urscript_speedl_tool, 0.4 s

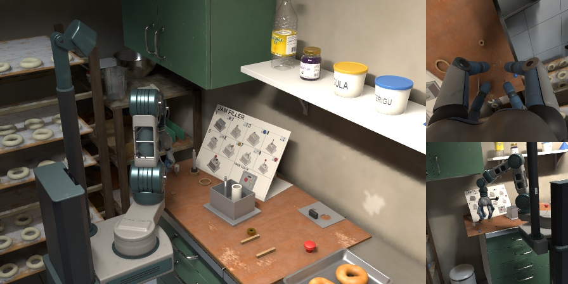R -218 1002 1850, 1 100 2, -79 0 61, 48, tips 0 -34 157, 34 0 157, 0 33 158, -33 0 158. Base. Camera 1117, 0 43 90, 100 0 0

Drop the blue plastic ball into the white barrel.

speedl(in_tool([0.012, 0.154, 0.078, 0.02, 0.03, -0.33]), a=5)
rq_move(178)
set_thumb([0.000, 0.000, 0.000])
set_index([0.000, 0.000, 0.000])
set_middle([0.000, 0.000, 0.000])
set_ring([0.000, 0.000, 0.000])
set_base([0.000, 0.000, 0.000])
